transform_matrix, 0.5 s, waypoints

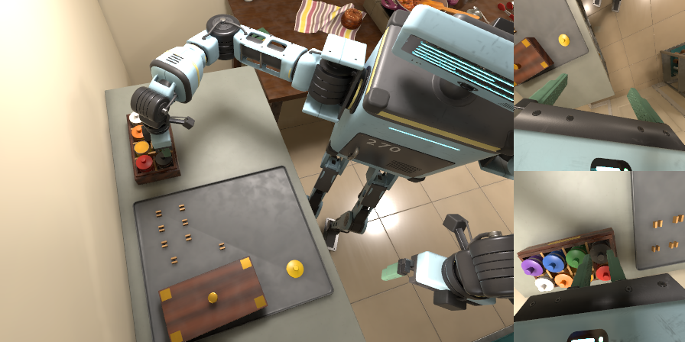R 272 -653 127, 0 -1 -100, 81 58 0, 28. L 480 20 357, 0 0 -100, 0 100 0, 110. Base. Camera 657 -293 946, -45 -8 -89, -32 94 8
right matrix: -0.580 0.815 0.004 0.272 0.815 0.580 -0.006 -0.653 -0.007 -0.001 -1.000 0.127; gripper: 0.028
left matrix: -1.000 -0.003 0.003 0.480 -0.003 1.000 -0.005 0.020 -0.003 -0.005 -1.000 0.357; gripper: 0.110
base: 0.000 0.000 0.000

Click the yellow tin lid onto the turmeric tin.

right matrix: -0.581 0.814 0.003 0.341 0.814 0.581 -0.001 -0.473 -0.002 0.002 -1.000 0.126
left matrix: -1.000 -0.003 0.002 0.480 -0.003 1.000 -0.005 0.020 -0.002 -0.005 -1.000 0.356
